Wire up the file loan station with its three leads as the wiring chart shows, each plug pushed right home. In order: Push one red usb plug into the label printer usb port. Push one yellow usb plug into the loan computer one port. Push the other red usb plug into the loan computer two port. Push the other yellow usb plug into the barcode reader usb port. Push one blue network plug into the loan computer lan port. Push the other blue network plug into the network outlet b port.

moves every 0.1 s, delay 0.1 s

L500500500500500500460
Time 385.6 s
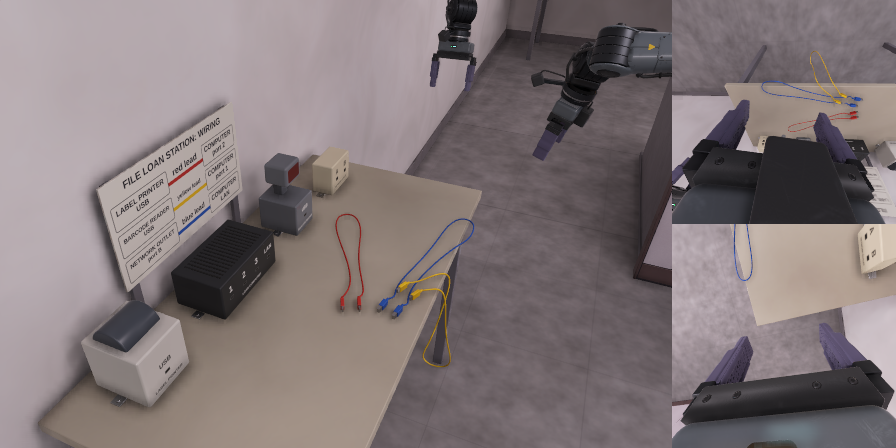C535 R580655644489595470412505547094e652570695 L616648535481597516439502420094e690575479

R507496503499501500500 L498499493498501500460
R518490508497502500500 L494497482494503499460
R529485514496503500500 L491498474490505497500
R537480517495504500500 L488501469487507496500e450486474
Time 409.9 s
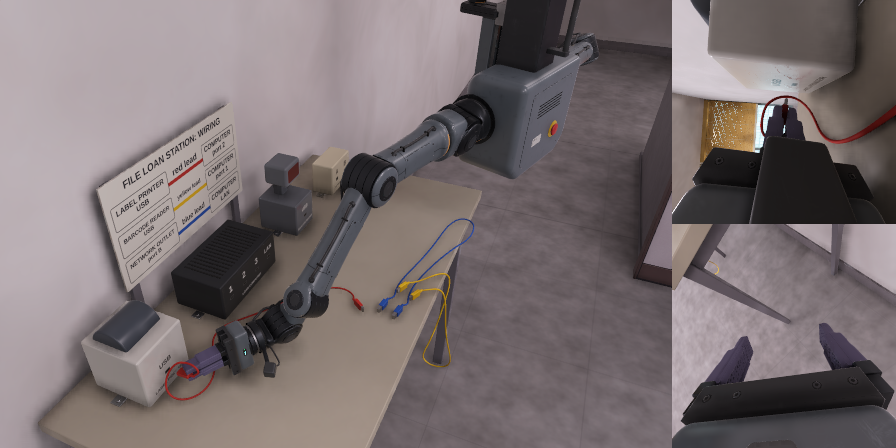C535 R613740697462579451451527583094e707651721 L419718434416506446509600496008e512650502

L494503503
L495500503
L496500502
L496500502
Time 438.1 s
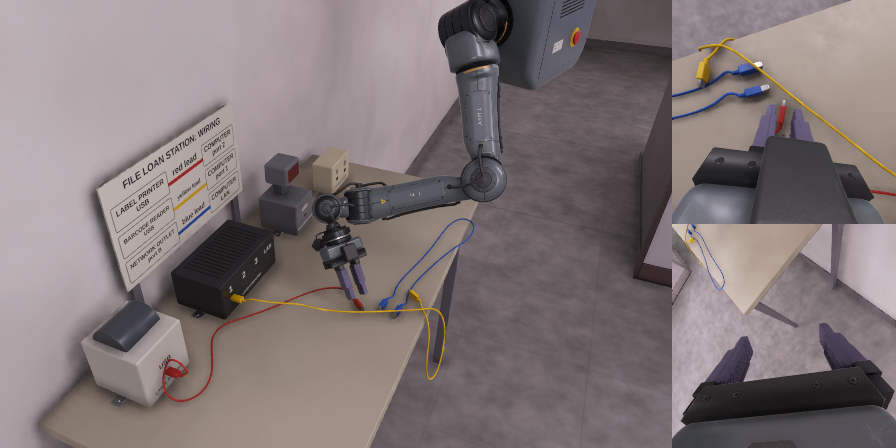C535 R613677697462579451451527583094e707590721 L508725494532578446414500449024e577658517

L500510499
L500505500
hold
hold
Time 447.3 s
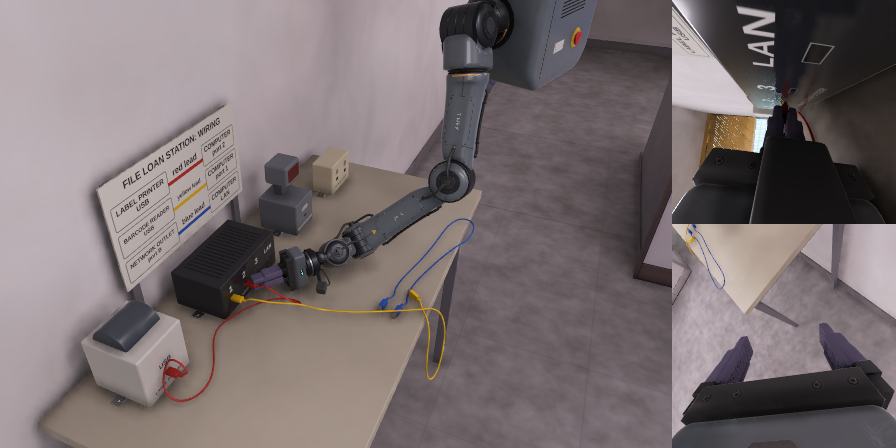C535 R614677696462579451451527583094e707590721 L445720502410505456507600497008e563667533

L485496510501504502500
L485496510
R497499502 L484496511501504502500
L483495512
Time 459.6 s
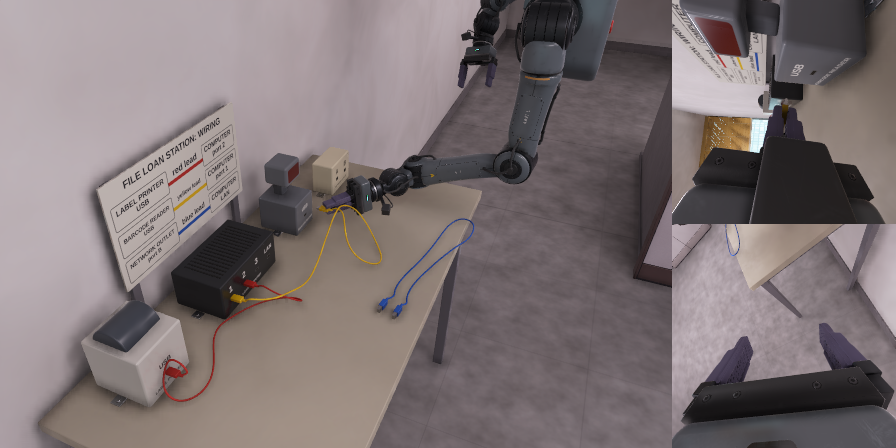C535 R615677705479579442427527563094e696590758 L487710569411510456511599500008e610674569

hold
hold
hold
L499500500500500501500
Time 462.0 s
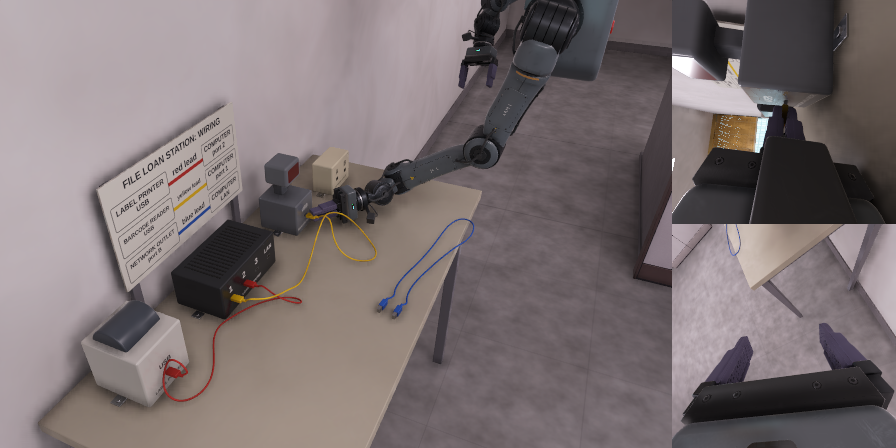C535 R616677705479578442427527563094e696590758 L478720574411506455508600497008e594670581

hold
hold
L491496507501503502500
L489496507
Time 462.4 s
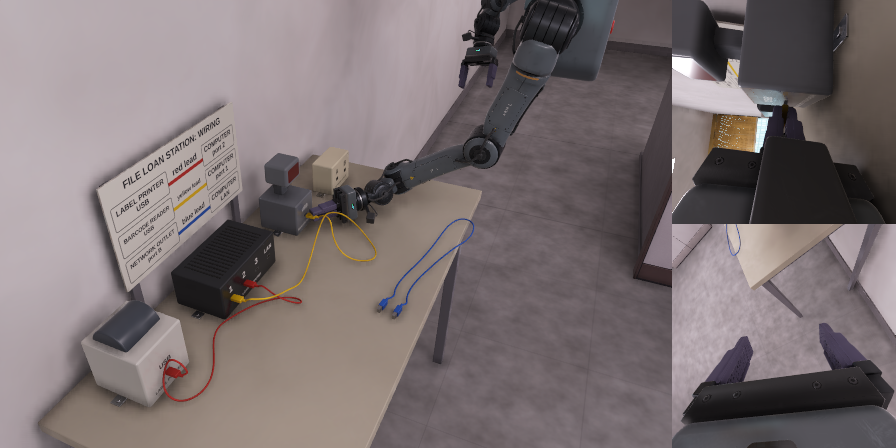C535 R616677705479578442427527563094e696590758 L478720574411506455508600497008e594670581

L487495508501503502500
L485495509501503502500
L484494510
L484494511501503501500
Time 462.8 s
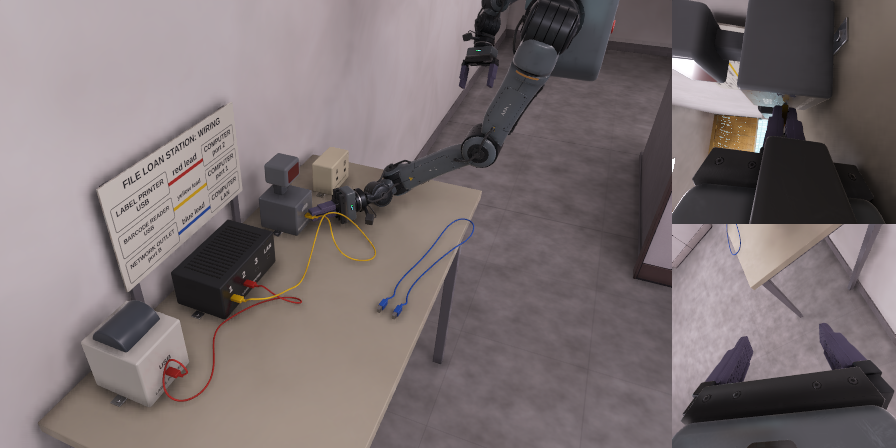C535 R616678704479578442427527563094e696590758 L477720574410504456506600497008e592670582

L485494510501504502500
hold
L487494509
L489494508501503501500
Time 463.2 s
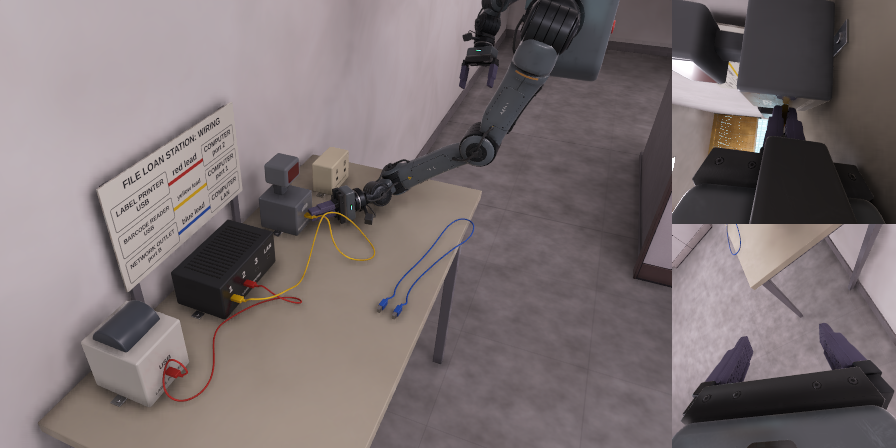C535 R616678704479578442427527563094e696590758 L477720574411504455506600497008e591669583

L489494507
hold
hold
L495497504500502501500
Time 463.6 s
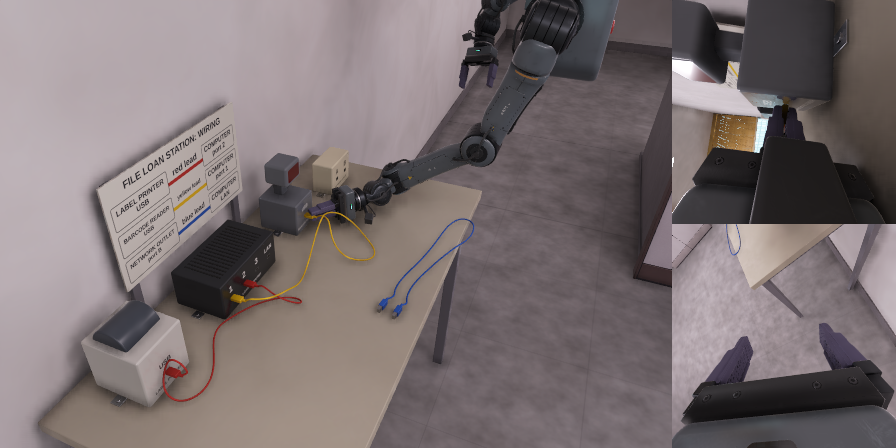C535 R616677705479578442427527563094e696590758 L477720574411505455507600497008e592669583

L500500500500500500516
L501500499
hold
L501500500
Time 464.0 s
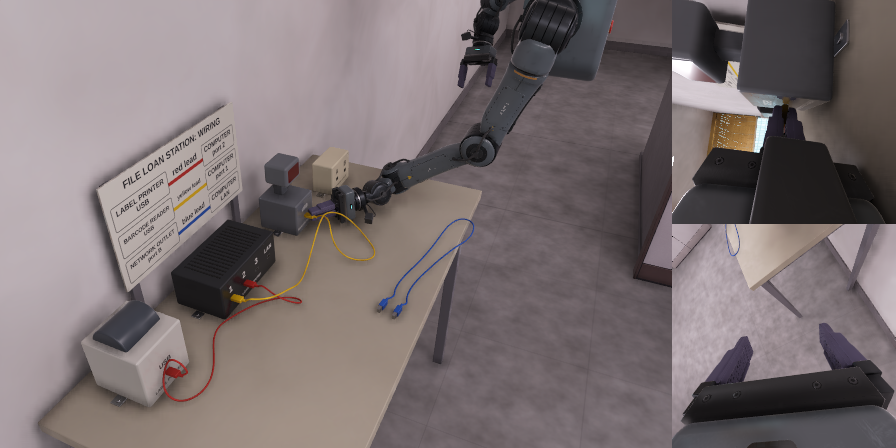C535 R615677705479579442427527563094e696590758 L477720574411505455507600498008e592670582

hold
hold
L501500500
L506499503
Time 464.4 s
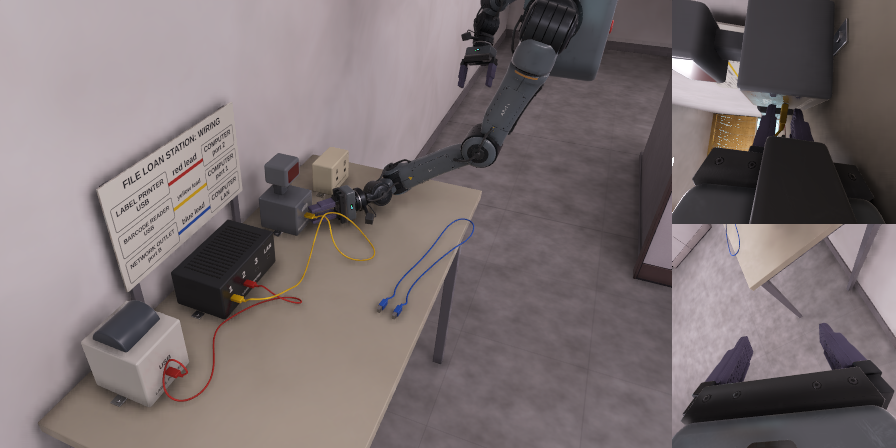C535 R615677705479579442427527563094e696590758 L477720574411505455507600498024e593670582

L513497508
L520493511
L523487510
L522476505
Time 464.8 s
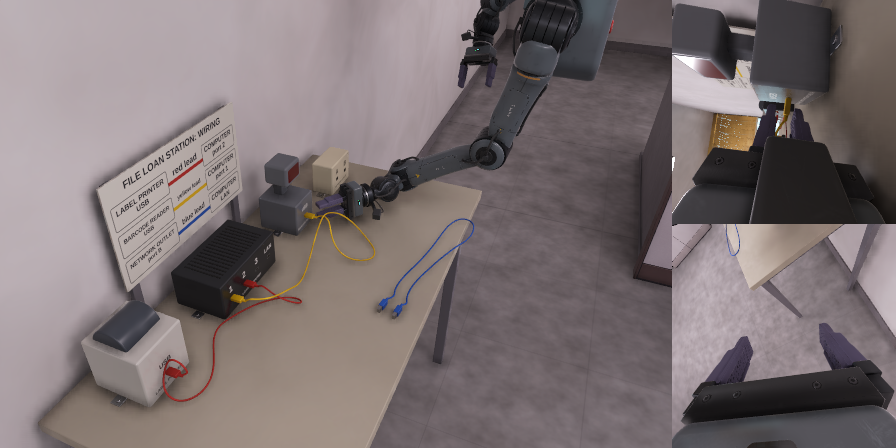C535 R615677705479579442427527563094e696590758 L484718578411505455507600498024e599671581

L519468501501499501504
L515477491507498501500
L511490482514496501500
L510496476516495502500
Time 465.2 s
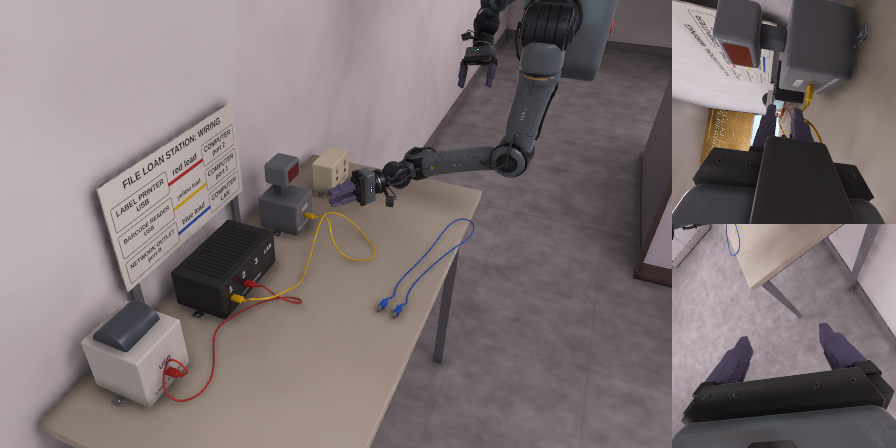C535 R615677705479579442427527563094e696590758 L492708576412509454507600506024e612674575

L511497476517495502500
L512498476517494501500
L512498475516493501500
L511499475516493502500
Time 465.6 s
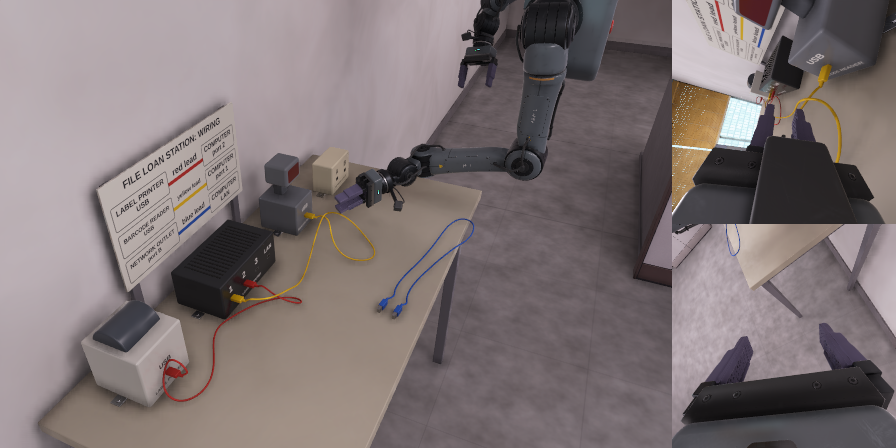C535 R615677705479578442427527563094e696590758 L497707565416520450503595532028e620674571

L512499474516493502500
L513499474516493502500
L513500474516492502500
L512501473515491502500
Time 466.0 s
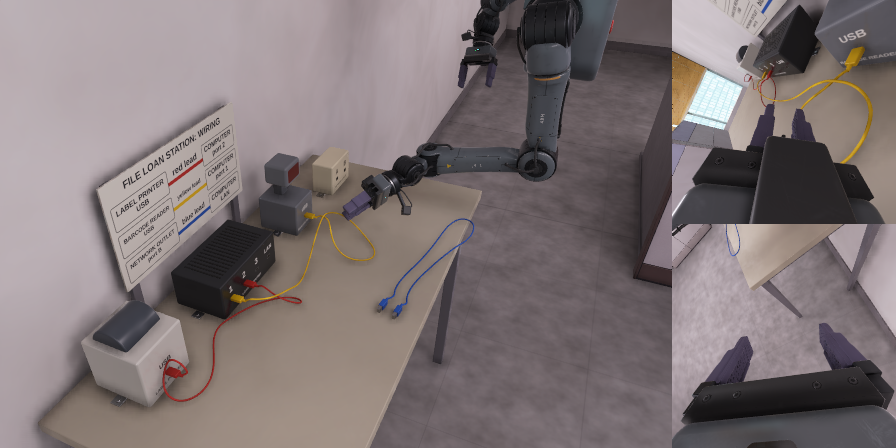C535 R615677705479578442427527563094e696590758 L502706553421531447496584554028e626673569

L512501474515491502500
L513500473515491502500
L513501473514490503500
L513502473514490503500
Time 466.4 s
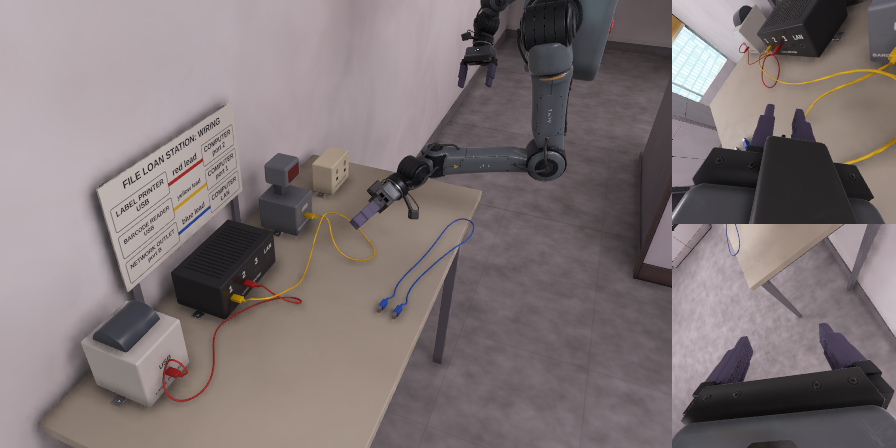C535 R615677705479579442427527563094e696590758 L508706541427541445484569571028e631672568

L513502474514490502500
L514503473514489502500
L513503473513489503500
L513503474513488503500
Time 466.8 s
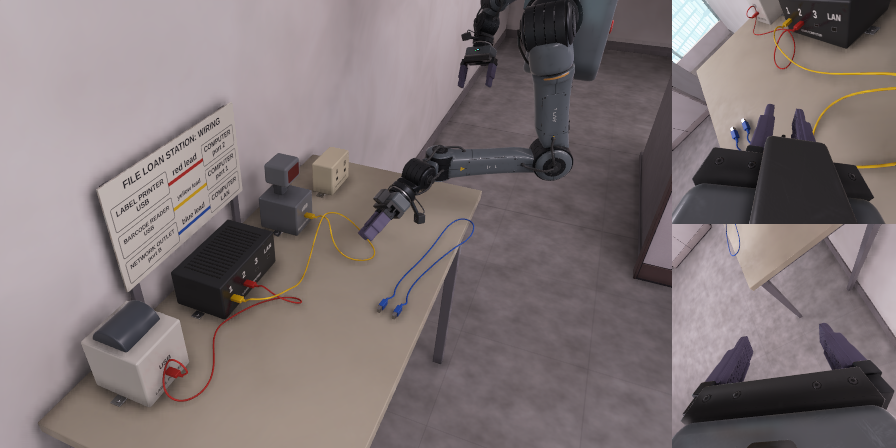C535 R615677705479579442427527563094e696590758 L514708529435551443469551580028e634672568

L514504474513488502500
L513504474513488502500
L513504473512487503500
L513505474511487503500
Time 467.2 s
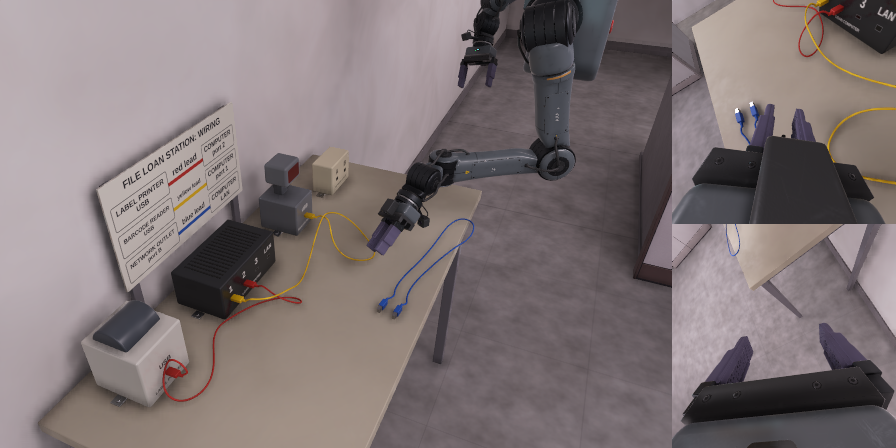C535 R615677705479579442427527563094e696590758 L519709517444560443452533581028e635672567

L513506476511487502500
L513506476511486502500
L513507476511486503500
L513507476510486503500
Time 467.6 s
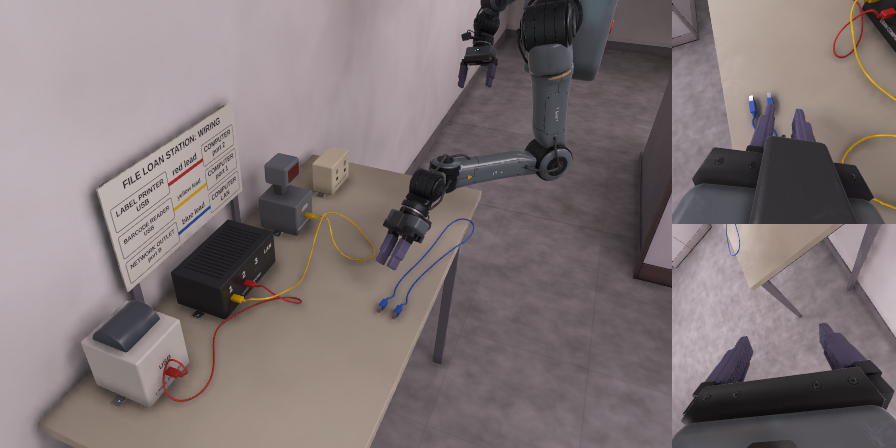C535 R615677705479579442427527563094e696590758 L525712506453568443435517574028e633672568

L512507476510486502500
L511507477509485502500
L511508478509485502500
L510507483507488502500
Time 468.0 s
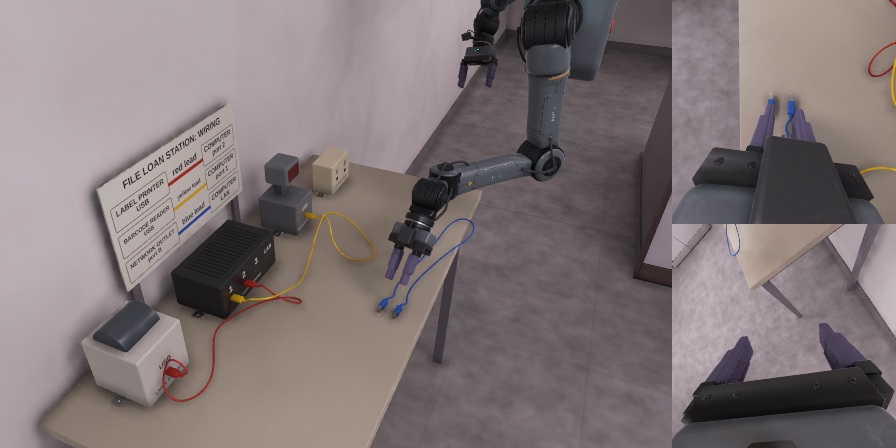C535 R615677705479578442427527563094e696590758 L530715496464575444419505559028e628673568

L507505489504492501500
L504502494502496500500
hold
hold
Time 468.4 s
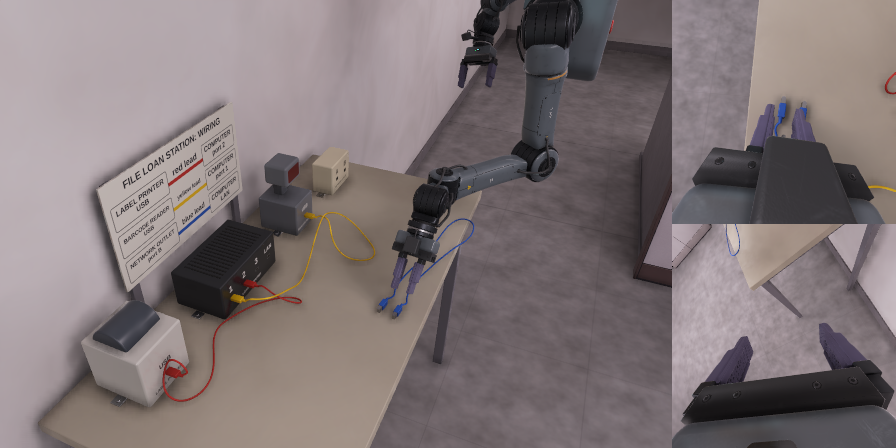C535 R615677705479579442427527563094e696590758 L533717491468578445414500550028e624673568

hold
L498509496
L495518493
L496522494
L498522496
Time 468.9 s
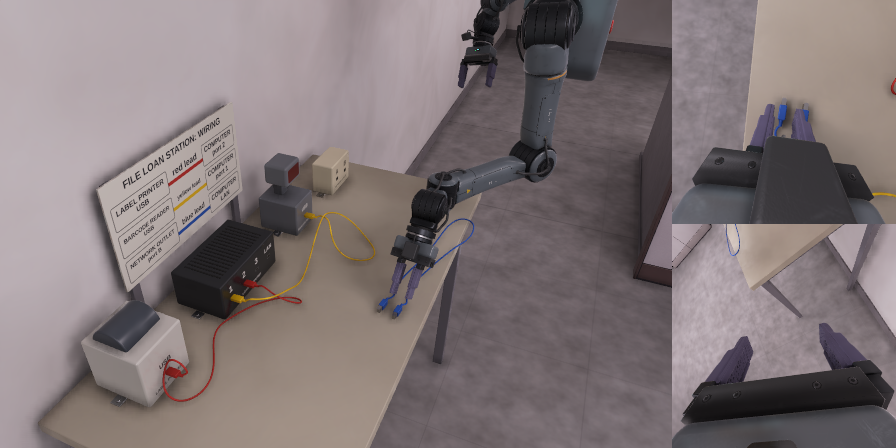C535 R615677705479579442427527563094e696590758 L532721489469578445414500550028e622674568

L500518499
L500511500
L500505500
hold
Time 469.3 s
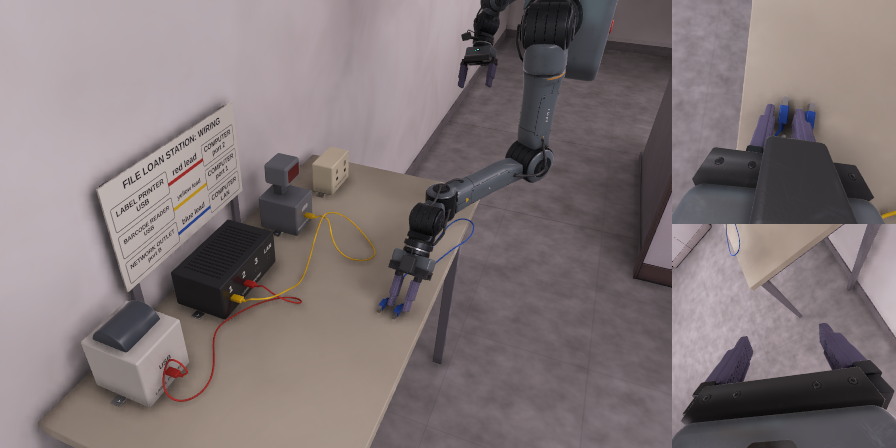C535 R615677705479579442427527563094e696590758 L531729489468577445414500550028e621674568

L500500500
L500500500500500500472
hold
hold
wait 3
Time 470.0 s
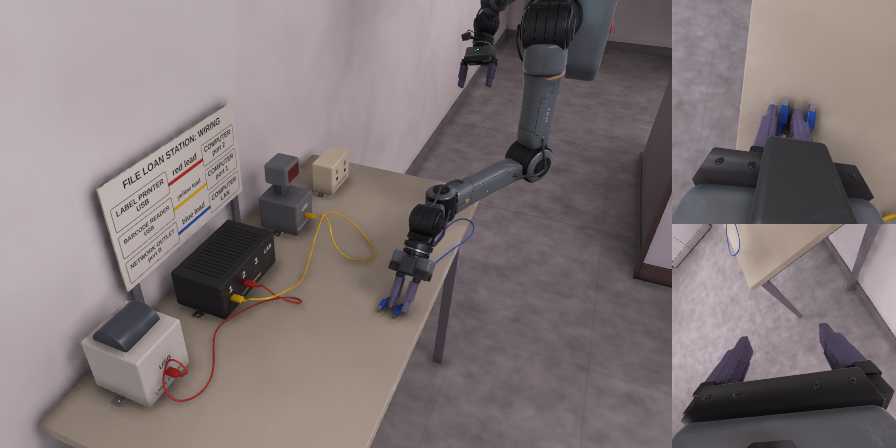C535 R615677705479579442427527563094e696590758 L531729488468577445414500550015e621674568

hold
hold
L494489503
L487478506499501500500
L485478506496506501500
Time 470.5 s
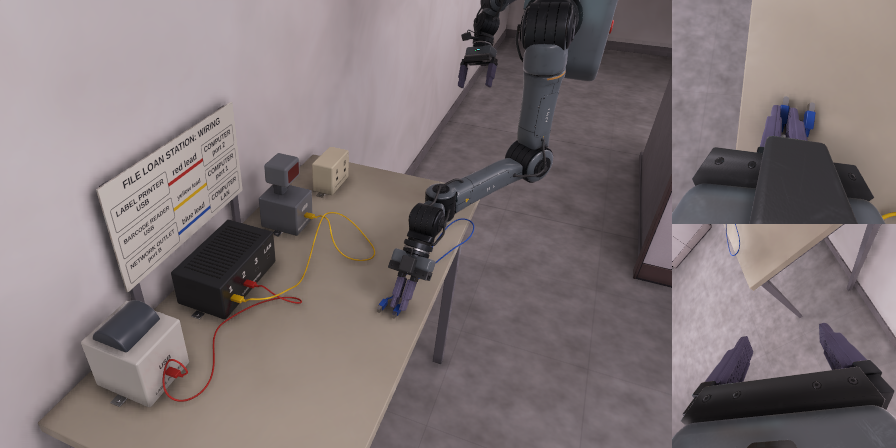C535 R615677705479579442427527563094e696590758 L530727489468577445414500550012e620674568

L487483504492512501500
L490487503489515500500
L490488503489515500500
L489489503489515501500
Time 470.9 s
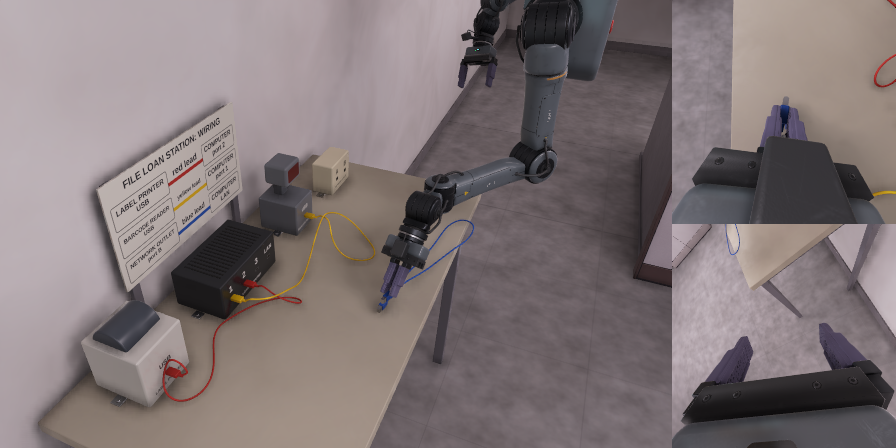C535 R615677705479579442427527563094e696590758 L525719491459571443422506563012e624674566

L489490503489515500500
L489491503488515500500
L488491502488514500500
L488493503488514500500
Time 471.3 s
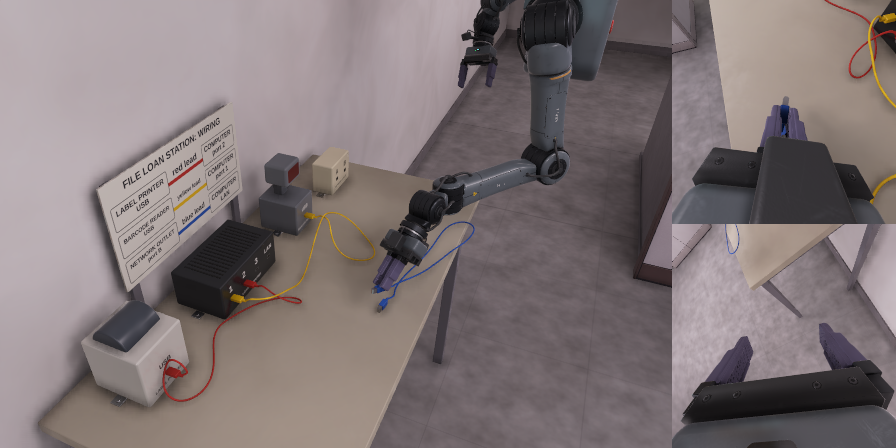C535 R615677705479579442427527563094e696590758 L520714493446561442438518577012e630672562

L488494504488513500500
L488494504487513499500
L488495504487513499500
L487496505487513499500
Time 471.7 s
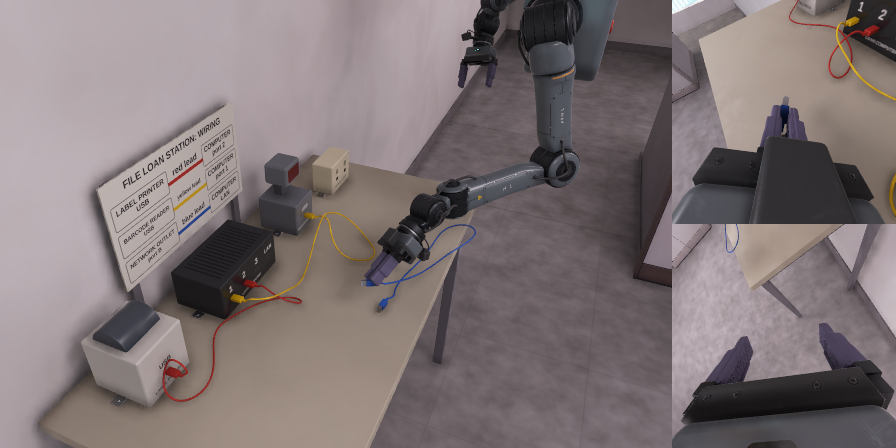C535 R615677705479579442427527563094e696590758 L514711494434550444455534583012e633671557

L487496506486512499500
L486496507486512499500
L486498507486512499500
L485498507485511499500
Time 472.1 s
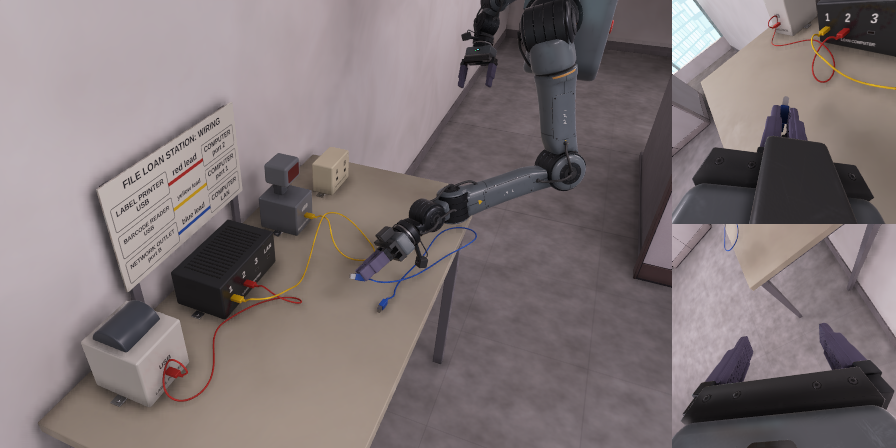C535 R615677705479579442427527563094e696590758 L508710497425540448472552580012e634670550

L483499509485510499500
L482498510485510499500
L481499511485510499500
L480500512485509499500
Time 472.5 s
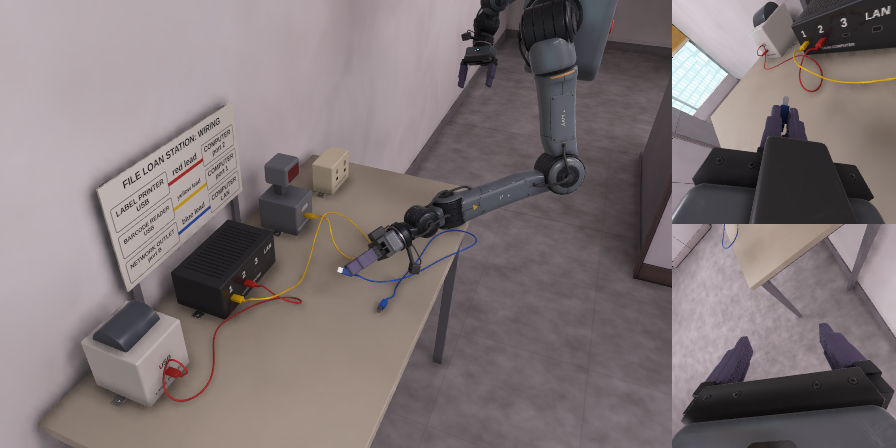C535 R615677705479579442427527563094e696590758 L501709501417529453485570570012e631669545

L479500513484508498500
L477500515483507498500
L476500516483506498500
L474500517483506498500
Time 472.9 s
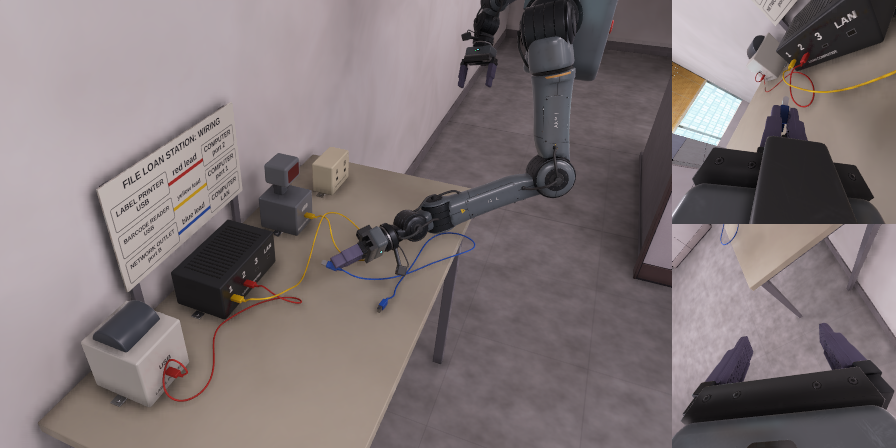C535 R615677705479579442427527563094e696590758 L492709507412520458495586551012e624670542

L473501518483505498500
L471501519483503497500
L469501520482502497500
L468500520482501496500
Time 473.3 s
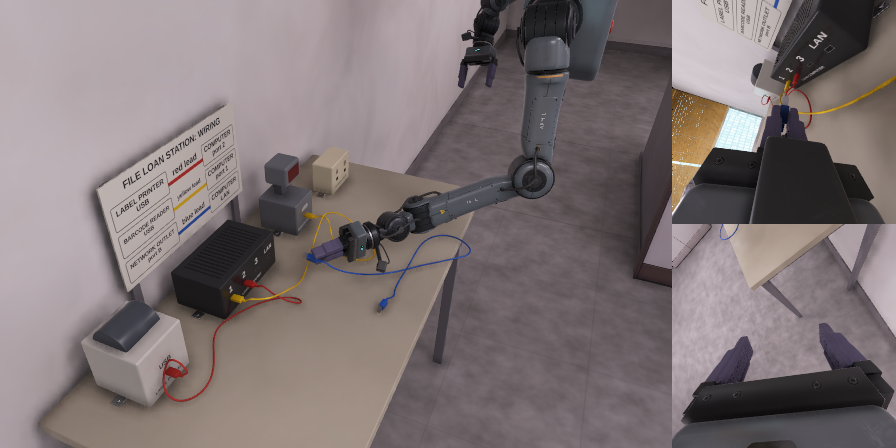C535 R615677705479579442427527563094e696590758 L480710515409512460501596527012e612671543

L469501519483499495500
L475501515487498496500
L483501511491498497500
L492501505495499498500
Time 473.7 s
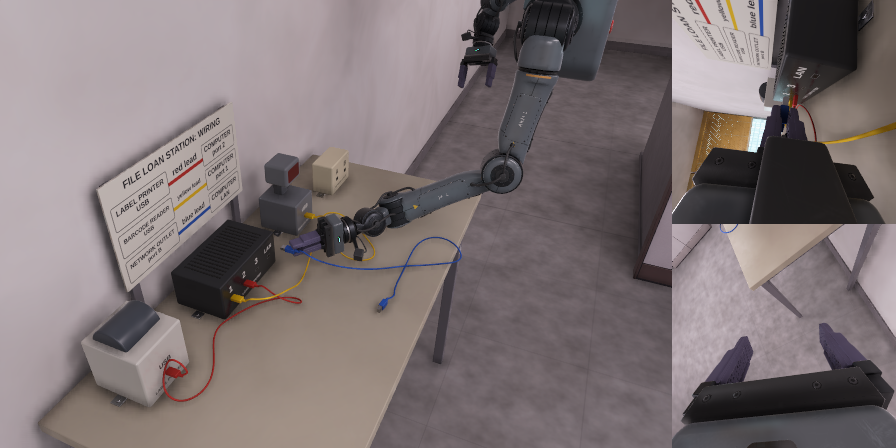C535 R615677705479579442427527563094e696590758 L466710523410506457506600502012e596670549

hold
hold
hold
L499509501
